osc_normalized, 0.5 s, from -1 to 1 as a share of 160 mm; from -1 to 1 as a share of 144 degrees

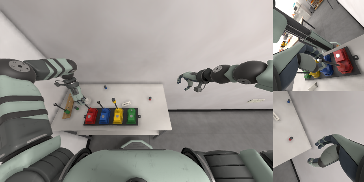R 450 -270 1131, 0 0 -100, 91 42 0, 43, tips 13 11 104, 20 67 106, 6 67 105, -8 34 55. L 407 367 1004, 1 -2 -100, 90 43 0, 13, tips 14 -26 104, 20 -52 105, 5 -52 105, -8 -36 47. Base. Head 0 56. Camera 125 1 1555, 56 0 -83, 0 -100 0

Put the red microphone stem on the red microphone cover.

[0.002, -0.009, -0.003, 0.000, 0.000, 0.000, -0.09, 0.000, 0.000, 0.000, 0.000, 0.000, 0.000, 0.000, 0.000, 0.000, 0.000, 0.000, 0.000, 0.001, -0.006, 0.003, 0.000, 0.001, -0.422, 1.00, -0.002, 0.017, 0.007, -0.001, -0.006, 0.001, 0.000, -0.007, 0.002, 0.000, 0.000, 0.000, 0.000, 0.000, 0.000, 0.000, 0.000]
